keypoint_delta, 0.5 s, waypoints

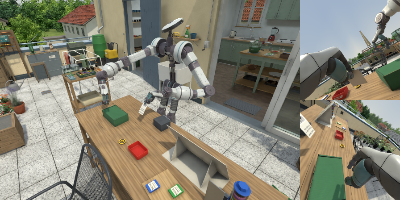R -421 731 1287, 0 100 0, 19 0 -98, 31, tips 22 32 153, 30 84 154, 6 84 154. L -51 735 1247, -64 61 -47, 45 79 42, 0, tips 21 -49 153, 25 -66 154, 9 -55 81. Base. Camera 934, -1 49 87, 100 2 0

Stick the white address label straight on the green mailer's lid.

R500498500499500505500500496t500500500i500500500m500500500 L376501521502499497503499495t501496499i501504498m500500500 B500500500
